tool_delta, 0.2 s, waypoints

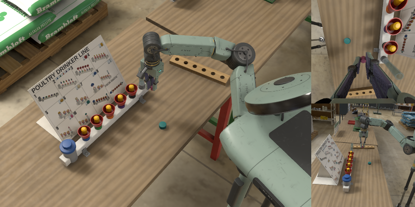R -13 1340 1126, 0 100 -1, -78 1 63, 14. Base. Camera 1528, 0 79 61, 100 0 0

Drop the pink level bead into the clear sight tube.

R480542475499500500495 B500500500
